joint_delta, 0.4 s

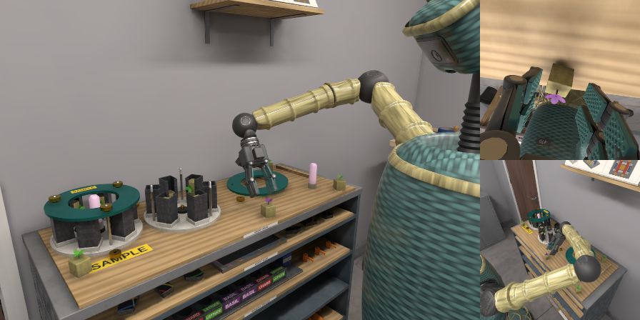R joints 129 47 51 110 -34 -82 -108, 583 -177 966, -50 28 -82, -48 -88 0, 54. Torso joints 512. Base. Camera 46 690 1362, 56 -78 -28, -81 -59 0

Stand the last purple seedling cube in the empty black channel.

R474503493524476539504500 B500500500
